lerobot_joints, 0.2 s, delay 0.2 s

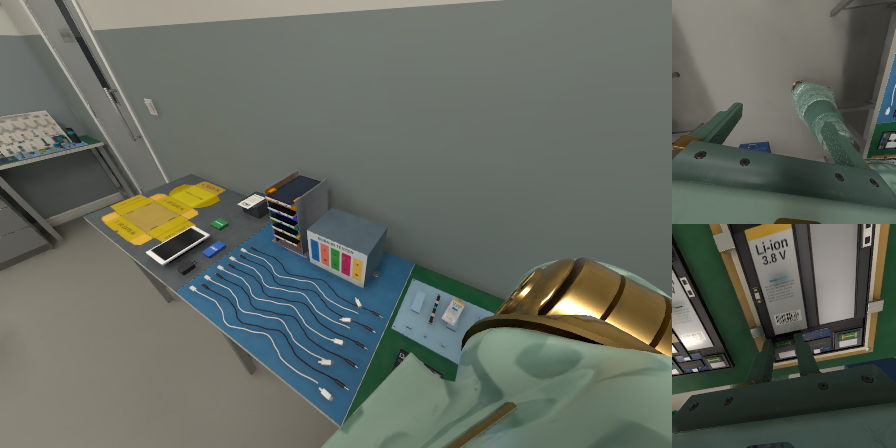R joints 4 64 -112 115 -3 -63 19, -66 -312 927, 0 0 -100, -94 -34 0, 28. L joints 76 89 -74 128 128 -112 75, 299 398 1288, 0 0 -100, 0 -100 0, 110. Torso joints 606. Base. Camera 81 -53 1656, 62 -48 -62, -62 -79 0
{"right_j1.pos": 4.1, "right_j2.pos": 64.1, "right_j3.pos": -111.7, "right_j4.pos": 115.4, "right_j5.pos": -2.8, "right_j6.pos": -63.3, "right_j7.pos": 18.7, "right_grip.pos": 26, "left_j1.pos": 75.8, "left_j2.pos": 89.4, "left_j3.pos": -73.6, "left_j4.pos": 127.5, "left_j5.pos": 127.6, "left_j6.pos": -111.7, "left_j7.pos": 74.5, "left_grip.pos": 100, "t1.pos": 606.0, "forward.pos": 0.0, "left.pos": 0.0, "turn_left.pos": 0.0}

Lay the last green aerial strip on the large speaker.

{"right_j1.pos": 4.0, "right_j2.pos": 64.6, "right_j3.pos": -111.7, "right_j4.pos": 116.2, "right_j5.pos": -2.9, "right_j6.pos": -63.6, "right_j7.pos": 18.6, "right_grip.pos": 26, "left_j1.pos": 75.8, "left_j2.pos": 89.4, "left_j3.pos": -73.6, "left_j4.pos": 127.5, "left_j5.pos": 127.6, "left_j6.pos": -111.7, "left_j7.pos": 74.5, "left_grip.pos": 100, "t1.pos": 606.0, "forward.pos": 0.0, "left.pos": 0.0, "turn_left.pos": 0.0}
